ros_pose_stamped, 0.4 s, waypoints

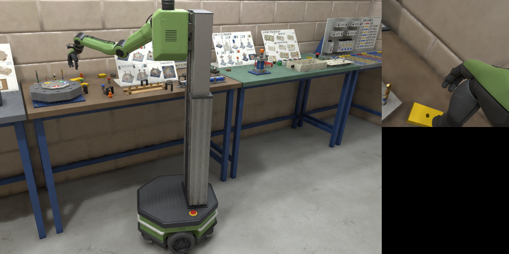R 636 -543 968, 3 -3 -100, 57 -82 4, 58, tips 15 10 124, 24 83 125, 6 84 125, -10 40 66. Base. Camera 203 1627 1472, -16 -90 -41, -99 16 3
pose: {position: {x: 0.6360, y: -0.5432, z: 0.9677}, orientation: {x: 0.955, y: 0.297, z: 0.010, w: 0.019}}
gripper: {position: 0.0582}
thumb: {thumb_x: 0.0148, thumb_y: 0.0101, thumb_z: 0.1243}
index: {index_x: 0.0238, index_y: 0.0830, index_z: 0.1253}
middle: {middle_x: 0.0060, middle_y: 0.0836, middle_z: 0.1248}
ring: {ring_x: -0.0100, ring_y: 0.0404, ring_z: 0.0660}
base: {forward: 0.0000, left: 0.0000, turn_left: 0.000}

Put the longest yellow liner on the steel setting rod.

pose: {position: {x: 0.6272, y: -0.5472, z: 0.9213}, orientation: {x: 0.955, y: 0.297, z: -0.006, w: 0.001}}
gripper: {position: 0.0583}
thumb: {thumb_x: 0.0155, thumb_y: 0.0107, thumb_z: 0.1242}
index: {index_x: 0.0237, index_y: 0.0829, index_z: 0.1251}
ring: {ring_x: -0.0101, ring_y: 0.0409, ring_z: 0.0655}
